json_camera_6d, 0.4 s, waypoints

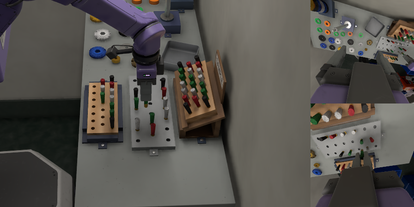R -26 -26 1399, -2 72 69, 6 69 -72, 12. L 36 -437 1531, -3 72 69, 12 69 -71, 94. Base. Camera 1082, 3 -72 -69
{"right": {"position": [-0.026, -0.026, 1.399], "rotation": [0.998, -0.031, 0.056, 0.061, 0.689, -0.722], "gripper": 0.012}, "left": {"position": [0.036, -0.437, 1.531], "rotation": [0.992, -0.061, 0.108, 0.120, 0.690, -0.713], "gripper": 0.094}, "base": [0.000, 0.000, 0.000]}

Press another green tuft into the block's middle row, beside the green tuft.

{"right": {"position": [-0.125, -0.050, 1.418], "rotation": [0.998, -0.024, 0.063, 0.062, 0.689, -0.722], "gripper": 0.000}, "left": {"position": [0.036, -0.437, 1.531], "rotation": [0.992, -0.062, 0.107, 0.120, 0.690, -0.713], "gripper": 0.094}, "base": [0.000, 0.000, 0.000]}
